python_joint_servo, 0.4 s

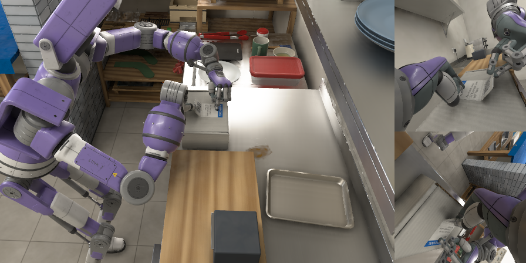R joints 84 18 -49 113 -107 83 74, 466 96 101, 64 56 -53, -77 40 -50, 0, tips 15 35 125, 17 48 124, 6 45 63, -10 43 56. L joints 96 56 -72 87 142 -46 -54, 555 124 85, -1 -60 -80, -49 70 -52, 0, tips 21 -44 80, 17 -47 124, 6 -44 75, -10 -41 66. Torso joints 403. Base. Camera 521 -869 885, -3 73 -68, 100 4 0
right.servo_j([1.459, 0.311, -0.850, 1.969, -1.865, 1.454, 1.285])
right.gripper.move(0.000)
right.move_thumb(0.015, 0.035, 0.125)
right.move_index(0.017, 0.048, 0.124)
right.move_middle(0.006, 0.045, 0.063)
right.move_ring(-0.010, 0.043, 0.056)
left.servo_j([1.674, 0.980, -1.264, 1.522, 2.487, -0.799, -0.951])
left.gripper.move(0.000)
left.move_thumb(0.021, -0.044, 0.080)
left.move_index(0.017, -0.047, 0.124)
left.move_middle(0.006, -0.044, 0.075)
left.move_ring(-0.010, -0.041, 0.066)
torso.move(0.403)
base.move(0.000, 0.000, 0.000)

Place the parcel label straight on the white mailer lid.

right.servo_j([1.460, 0.311, -0.850, 1.971, -1.865, 1.455, 1.288])
right.move_thumb(0.015, 0.037, 0.124)
right.move_index(0.017, 0.050, 0.125)
left.servo_j([1.680, 1.039, -1.263, 1.633, 2.461, -0.760, -0.890])
left.move_index(0.017, -0.049, 0.125)
